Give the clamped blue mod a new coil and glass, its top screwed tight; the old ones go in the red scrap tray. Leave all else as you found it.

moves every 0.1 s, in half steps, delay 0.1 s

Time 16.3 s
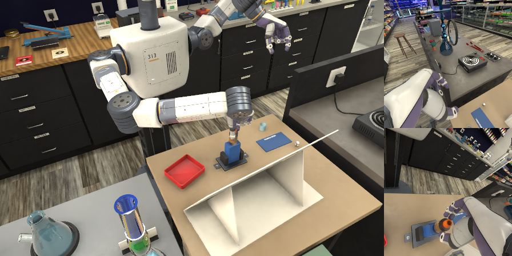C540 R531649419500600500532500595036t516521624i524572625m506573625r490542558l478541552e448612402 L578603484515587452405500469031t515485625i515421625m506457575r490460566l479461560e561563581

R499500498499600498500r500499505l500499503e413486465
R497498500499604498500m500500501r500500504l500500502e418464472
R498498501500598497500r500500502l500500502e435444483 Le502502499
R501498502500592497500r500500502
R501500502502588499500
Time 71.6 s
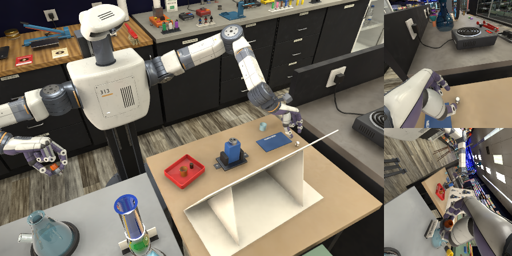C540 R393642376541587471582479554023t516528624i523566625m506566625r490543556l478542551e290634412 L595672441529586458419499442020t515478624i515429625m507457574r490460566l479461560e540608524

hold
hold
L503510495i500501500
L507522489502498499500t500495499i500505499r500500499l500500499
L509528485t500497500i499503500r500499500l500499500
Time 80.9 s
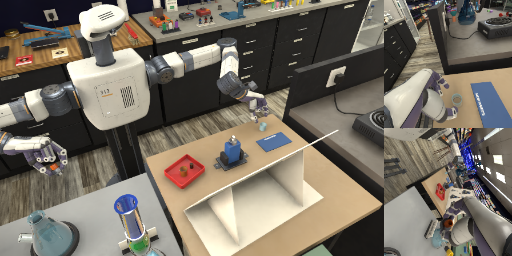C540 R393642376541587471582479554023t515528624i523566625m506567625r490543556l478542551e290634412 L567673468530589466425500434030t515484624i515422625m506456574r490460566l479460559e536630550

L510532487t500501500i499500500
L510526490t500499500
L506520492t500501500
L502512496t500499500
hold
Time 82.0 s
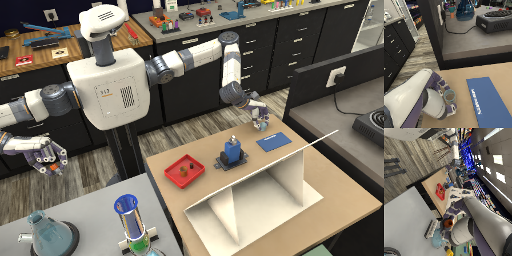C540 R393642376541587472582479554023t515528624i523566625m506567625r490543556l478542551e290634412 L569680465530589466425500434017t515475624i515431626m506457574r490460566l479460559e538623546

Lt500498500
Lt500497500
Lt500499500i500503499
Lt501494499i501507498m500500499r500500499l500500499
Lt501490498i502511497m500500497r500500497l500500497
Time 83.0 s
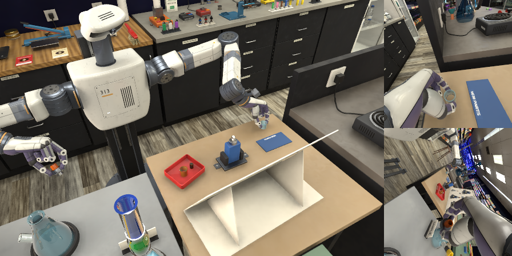C540 R393642376541587472582479554023t515528624i523566625m506567625r490543556l478542551e290634412 L569676465530589466425500434013t515474624i516434625m506456570r490460562l479460556e537623546

L471420464500514500500
L465416457501516502500m500500497r500499497l500500498
L454424447501520502500
L445440436501522502500
L441462427500524500500m500499497r499499498l500499498
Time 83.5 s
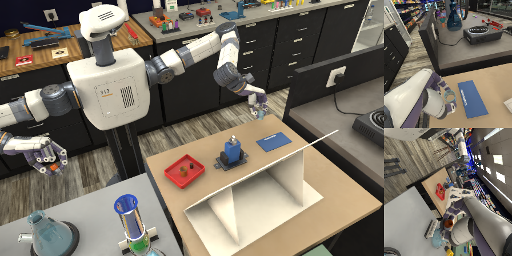C540 R393642376541587471582479554023t515528624i523566625m506567626r490543556l478542551e290634412 L560657456525589463417500445013t515474624i515435625m506456566r490459558l479459553e535608541

L438478421500524500500
L434490419498526501500e491452435
L434490419498526501500r500498499e490460434
L437486422498524501500
L441480427497522500500
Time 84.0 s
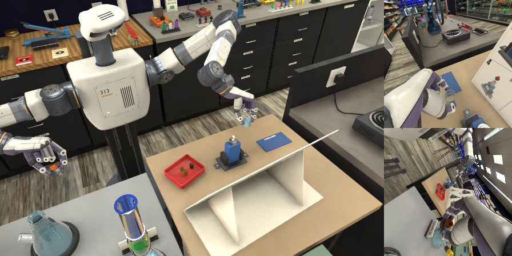C540 R393642376541587471582479554023t515528624i523566625m506567626r490543556l478542551e290634412 L543650435516589458407500464014t515474624i515435625m506455563r490458556l478458551e532593525

L448472439497520500500
L458472452497516500500
L475492469498510501500
L486512483498506501500
L495514494
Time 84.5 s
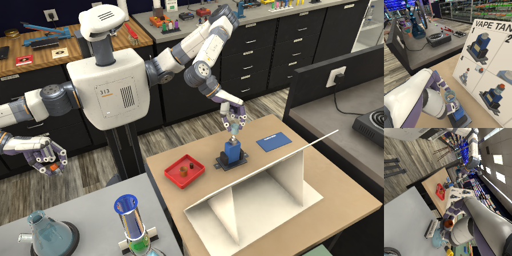C540 R393642376541587471582479554023t515528624i523566625m506567626r490543556l478542551e290634412 L531645421510589455402500479014t515474624i515435625m506455563r490457556l478458551e528585513

L499506498
hold
hold
L502508499
L503516497
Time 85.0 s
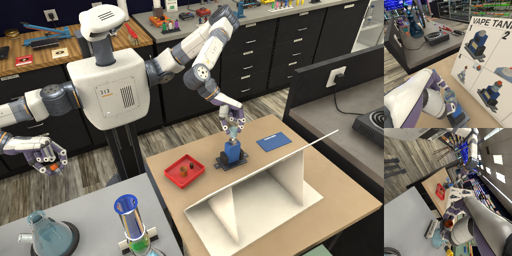C540 R393642376541587471582479554023t515528624i523566625m506567626r490543556l478542551e290634412 L530647420509589455402499480014t515474624i515435625m506455563r490457556l478458551e528585512

L502522499502502499500
L502522499
L500518500500500500500
L501516502
L501514502
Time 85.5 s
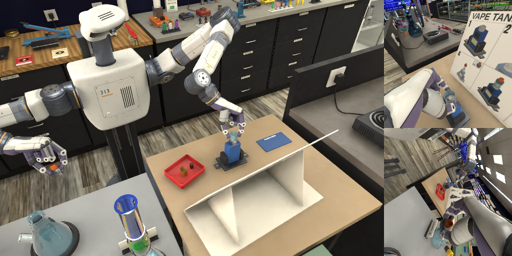C540 R393642376541587471582479554023t515528624i523566625m506567626r490543556l478542551e290634412 L530652419509589455402500480014t515474624i515435625m506455563r490457556l478458551e529587510

L500510500
L500506500
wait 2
Lt500494499i501505499
Rt501510497i499496499 Lt499500500i500500501
Lt500502500i500498500
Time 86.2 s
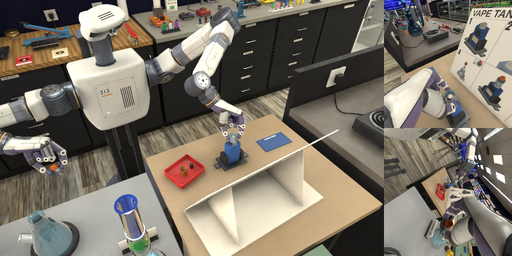C540 R393642376541587471582479554023t515528624i523566625m506567626r490543556l478542551e290634412 L530654420509589455402500480014t516474624i515434625m506455563r490457556l478458551e529587510

Lt500504500i500496500
Lt500511500i500489499m500501503r500501502l500501501
Lt500523500i500477500m500501506r500504504l501503503
Lt500518500i500481500r500501505l501502505
Lm500500506r500501503l500501504
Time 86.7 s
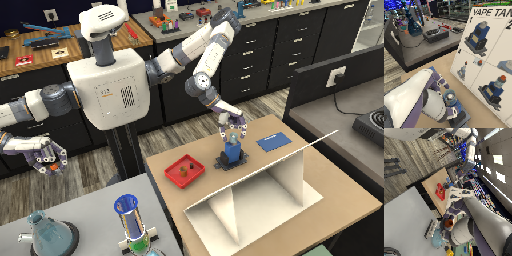C540 R393642376541587471582479554023t516528624i523566625m506567626r490543556l478542551e290634412 L531654420509589455402500480038t515490625i515417626m506456567r490459558l479460553e529587510

Lm500500506r500499505l500500502
Ll500499503
L500492500m500500503
L500480500r500500502l500500503
L500470500
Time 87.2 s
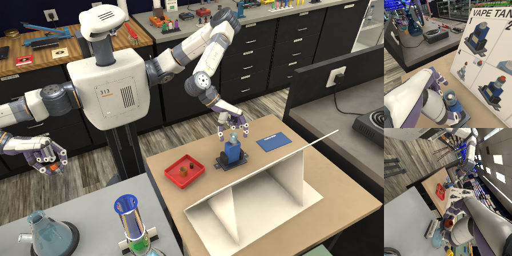C540 R393642376541587472582479554023t516528624i523566625m506567626r490543556l478542551e290634412 L530653420509589455402500480048t516496624i515411625m506457574r490459564l478460558e529587510

L500464500r500501501
L502454506r500501501e497494518
L505442516l501500501e498498533
L510432525497500500500
L514422533496500498500
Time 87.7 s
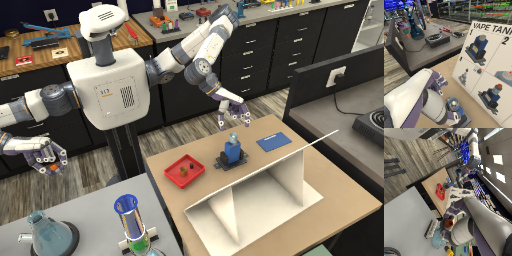C540 R393642376541587472582479554023t516528624i523566625m506567626r490543556l478542551e290634412 L531641422509589455402500480048t516496624i515411625m506457574r490460566l479461559e528585515

L513416535496500498500
L511420532
L510428528497500500500
L512438524
L509450521499500498500
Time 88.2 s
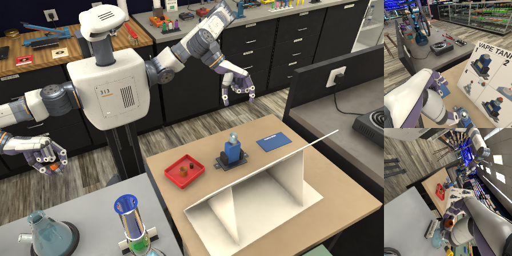C540 R393642376541587472582479554023t516528624i523566625m506567626r490543556l478542551e290634412 L534621430509587452402500480048t516496624i515411625m506457574r490460566l479461560e526585527

L507460515499500498500
L503472510
Rm500494498 L501486504
hold
hold
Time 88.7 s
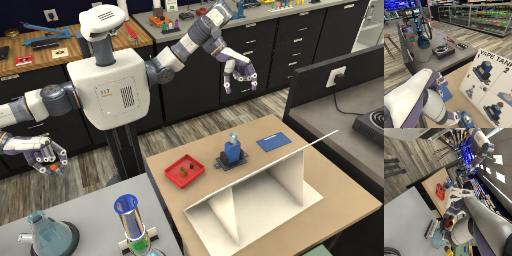C540 R393642376541587471582479554023t516528624i523566625m506566625r490543556l478542551e290634412 L536613433510587451402500480048t516496624i515411625m506457574r490460566l479461560e525584531

B500501500
B500508502
B501520504
L505502503 B503535507
L511504504498500501500 B504548509
B504556511
